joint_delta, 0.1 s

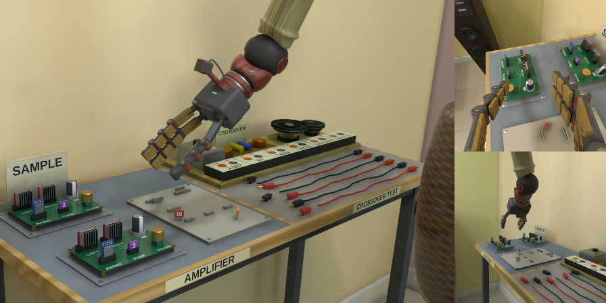R joints 1 14 64 80 101 40 29, 627 168 145, 41 63 -66, 84 -54 1, 75. Torso joints 391. Camera 131 1127 509, 35 -89 -30, -92 -39 6

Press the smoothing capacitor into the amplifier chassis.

R501503498499497501502535
